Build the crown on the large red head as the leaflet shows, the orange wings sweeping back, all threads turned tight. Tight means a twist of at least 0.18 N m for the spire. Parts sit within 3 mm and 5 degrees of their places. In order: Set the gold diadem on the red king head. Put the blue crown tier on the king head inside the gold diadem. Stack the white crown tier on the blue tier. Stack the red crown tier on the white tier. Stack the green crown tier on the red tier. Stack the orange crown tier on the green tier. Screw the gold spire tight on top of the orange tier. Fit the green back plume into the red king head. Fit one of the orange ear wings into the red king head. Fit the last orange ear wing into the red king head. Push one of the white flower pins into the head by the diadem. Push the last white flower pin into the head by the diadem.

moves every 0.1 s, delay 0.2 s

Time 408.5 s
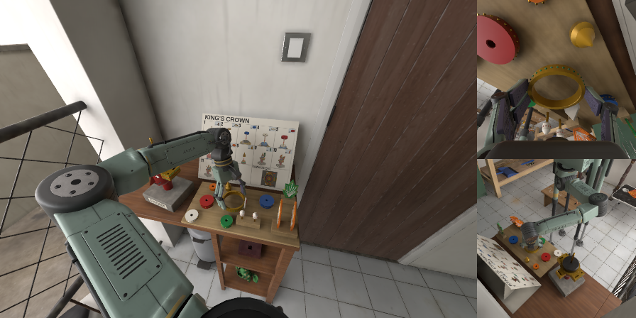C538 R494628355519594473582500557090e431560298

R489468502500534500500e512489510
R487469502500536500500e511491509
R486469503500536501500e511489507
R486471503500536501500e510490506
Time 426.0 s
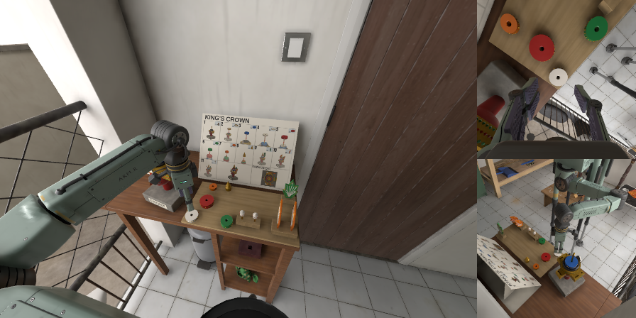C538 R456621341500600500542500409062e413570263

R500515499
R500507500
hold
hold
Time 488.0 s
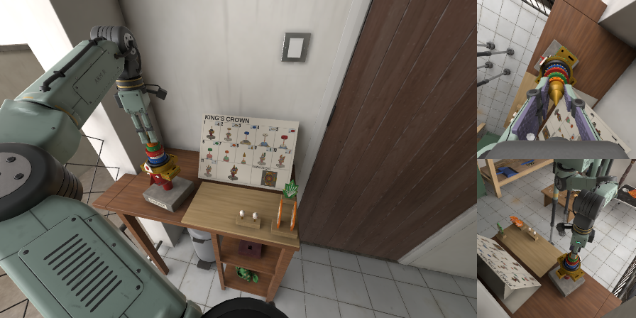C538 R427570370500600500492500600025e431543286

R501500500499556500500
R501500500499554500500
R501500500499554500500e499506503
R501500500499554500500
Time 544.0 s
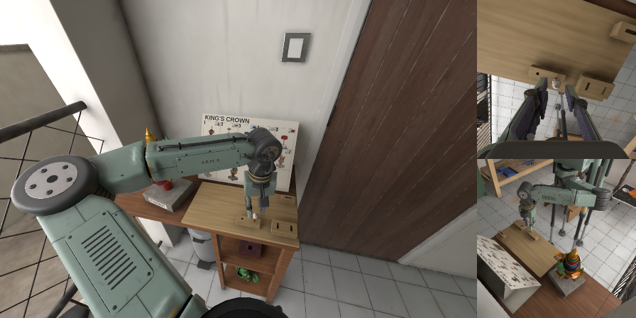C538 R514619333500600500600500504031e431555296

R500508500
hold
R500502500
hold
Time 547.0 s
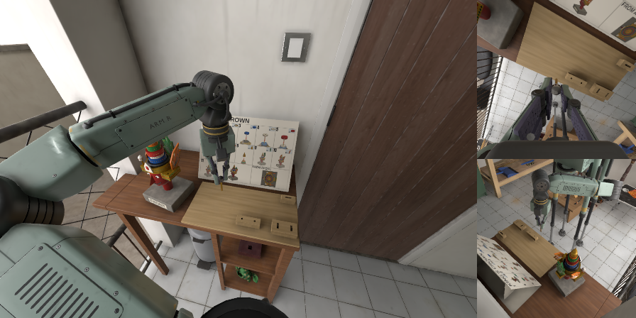C538 R481586344500600500597500525014e424547277

R454481516500492501500e499496493
R457484515500492501500e500497496
R463487513500493501500e501496498
R470490510501495501500
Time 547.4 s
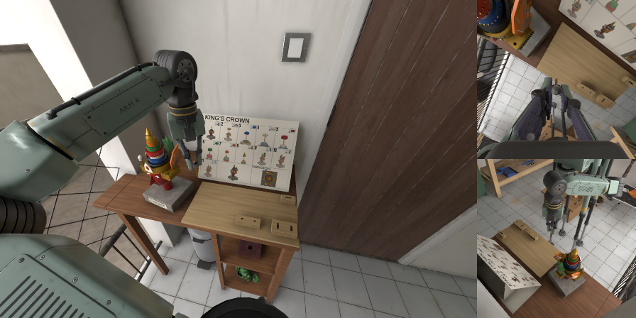C538 R462578350500600499593500536014e423546274

R479494507501496501500
R486497505500497501500
R493499503
hold
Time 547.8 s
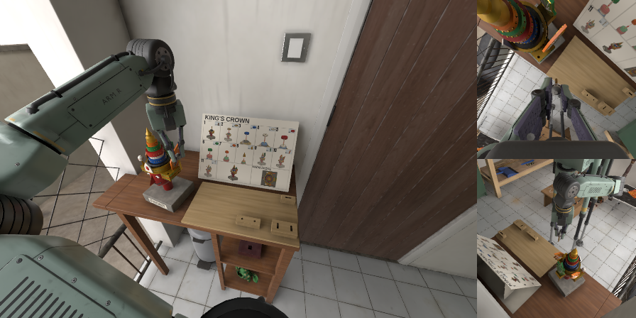C538 R452575353500600500591501542014e424545274

hold
hold
hold
R494501502500499500500
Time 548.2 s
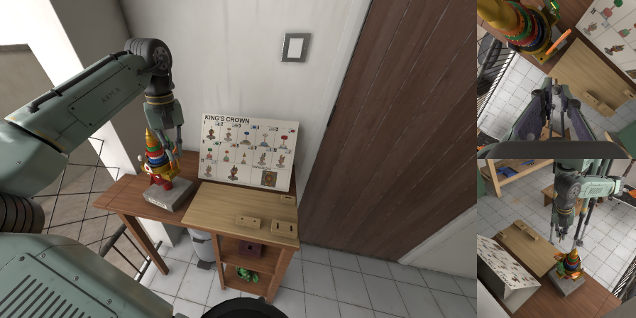C538 R451575354499600499591501542014e424545274

R487503505500498500500
R478506508500496500500
R472509510500494501500e499504500
R474512509500494501500e499503500
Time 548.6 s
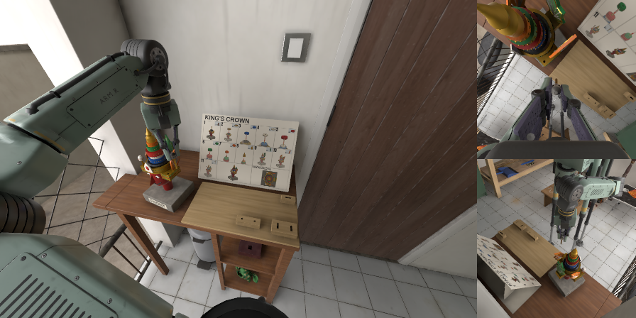C538 R446576356499600499589501545014e423546275

R480514507500495501500
R489514504
R496512502
R500507500
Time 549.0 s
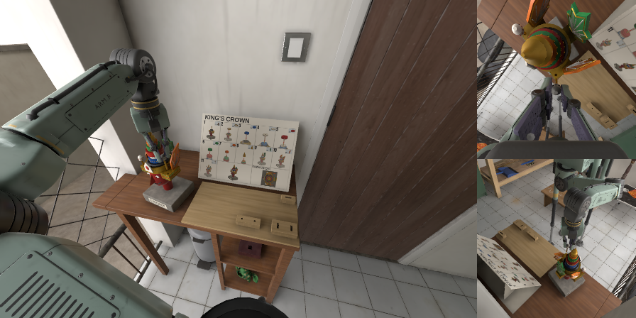C538 R438582359499600499586502551014e423548275

hold
R500500500
hold
hold
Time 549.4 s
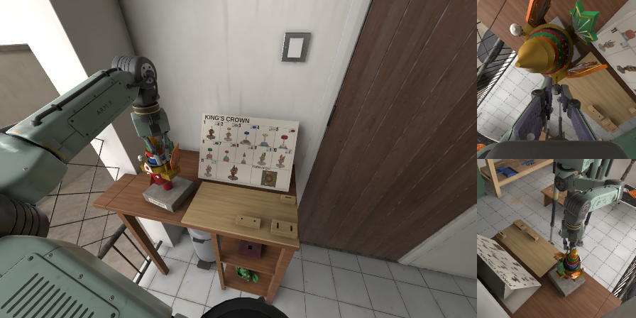C538 R438583359498600499586502551014e422549275

R501503500501499499500
R501505500
R500507500
R500507500
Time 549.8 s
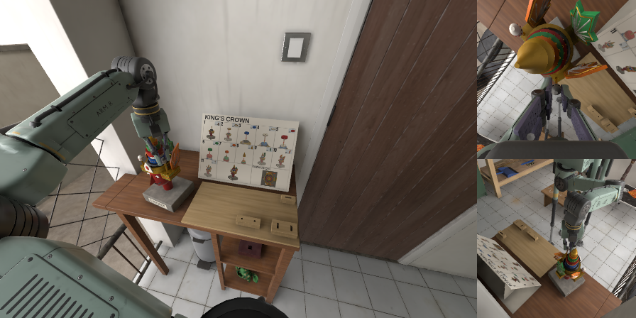C538 R438584359499600500586501552014e422550274

R500505500
hold
hold
hold
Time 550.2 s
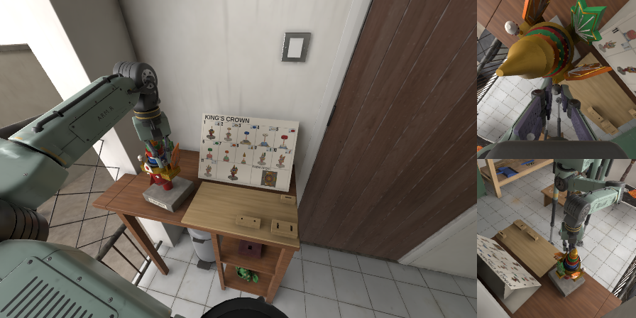C538 R438586359499600500585501552014e421551274

R500504500
R500509500
R500511500
R500509500500500500510
R500505500500500500507
hold
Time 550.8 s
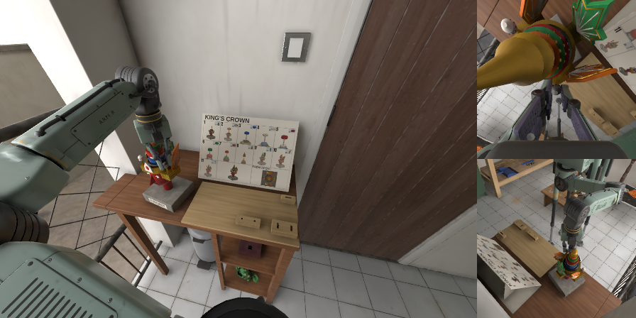C538 R438590359499600500585501552014e420553274

hold
hold
hold
hold
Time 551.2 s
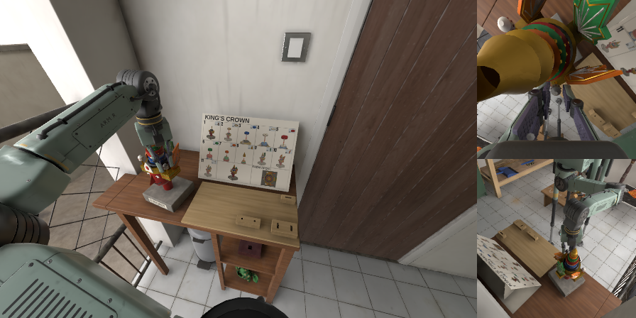C538 R438591359499600500585501552022e420554274

R500493500
R499486500e504490500
R499480496
R496477491500500500540
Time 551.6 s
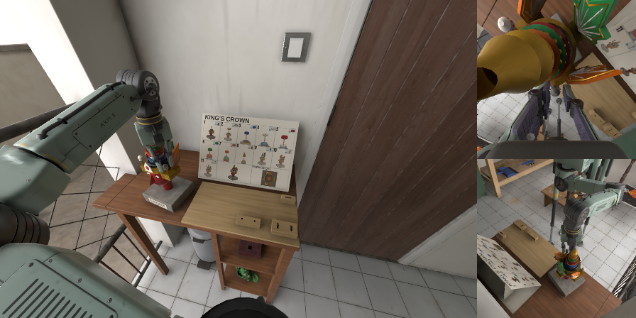C538 R438589359499600500585501552022e421552274

R488473483
R480471476500500500540
R474472471500500500540e498488475
R472475470499500500540e498490475
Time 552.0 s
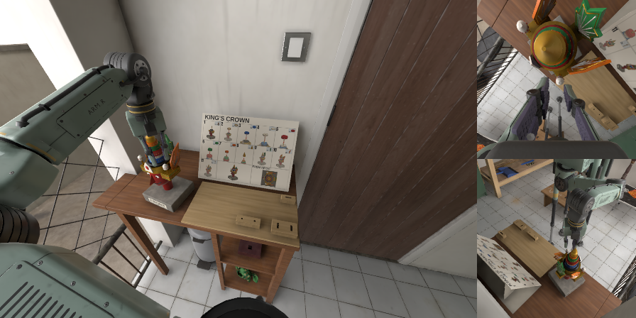C538 R435578354499600500586501552033e421548269

R473481473499500500540e496499481
R478486479500500500536
R484490485
R490493490
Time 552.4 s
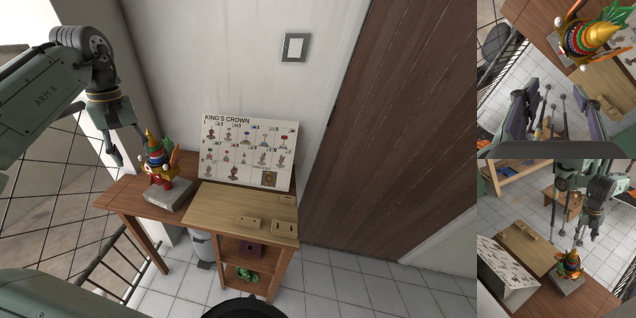C538 R424569342499600500586501552068e419546260

R496497496
R498500499499500500500
hold
hold
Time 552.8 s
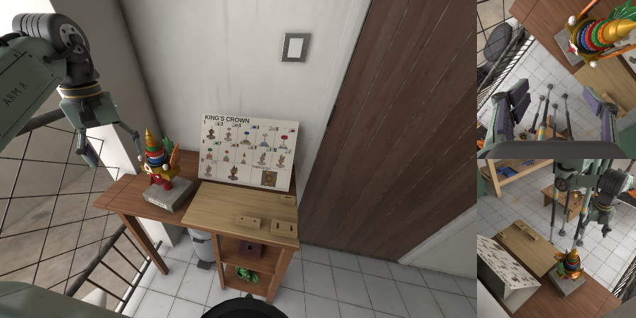C538 R420566339499600500586501552090e419546258

hold
hold
hold
hold
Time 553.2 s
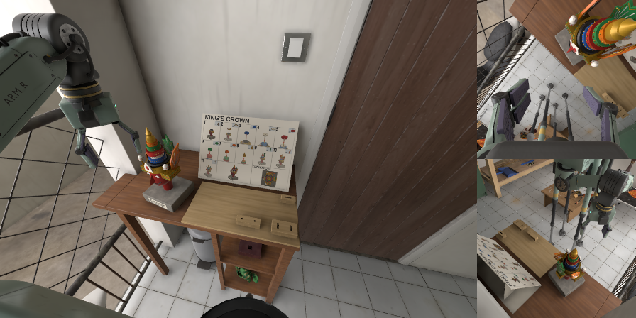C538 R420567339499600499586501552090e419546258

hold
hold
hold
hold
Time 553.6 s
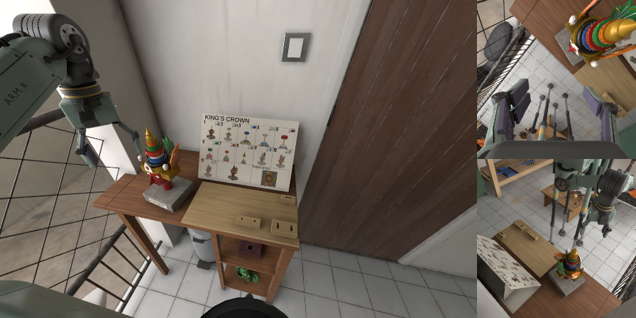C538 R420567339499600499586501552090e419546258

done
